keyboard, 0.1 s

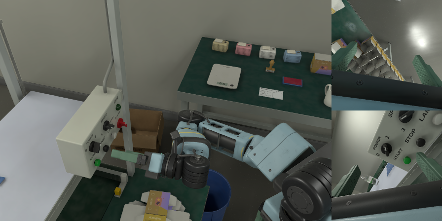R -118 691 604, -96 0 29, 19 75 64, 110. L 216 597 277, 0 100 0, 47 0 -88, 110. Camera 1949, 0 66 75, 100 0 0

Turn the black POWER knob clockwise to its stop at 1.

esc
